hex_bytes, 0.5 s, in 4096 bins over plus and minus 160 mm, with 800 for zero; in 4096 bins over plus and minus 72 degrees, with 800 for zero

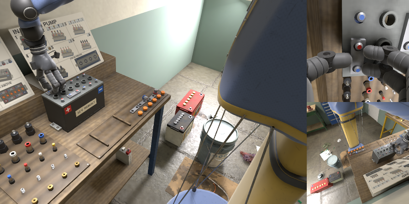R -398 578 786, 14 99 -8, 84 -16 -52, 15, tips 0 -20 158, 15 17 160, -15 17 160. Base. Camera 1565, 5 61 79, 100 -9 0

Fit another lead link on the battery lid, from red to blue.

800800800800800800E0580079E81C80084C815800849815800800800
